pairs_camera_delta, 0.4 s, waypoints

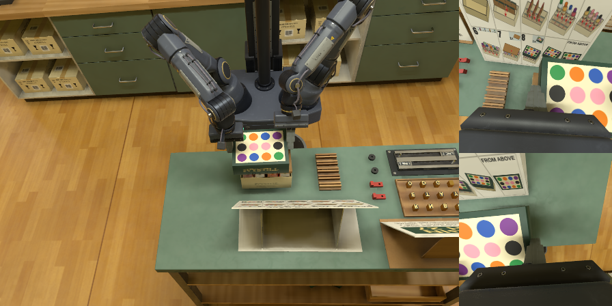R 1 -15 1290, 12 55 83, -99 5 11, 0. L 211 -27 1270, 6 90 44, -100 3 7, 0. Base. Camera 1255, -10 -55 -83

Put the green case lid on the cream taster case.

R: position x=+27 y=+11 z=+33 rotation rx=+0.0 ry=+0.3 rz=-0.8 grip=+1 | L: position x=+22 y=+11 z=+34 rotation rx=+0.1 ry=+0.0 rz=+0.0 | base forward=+0 left=+0 turn_left=+0.0
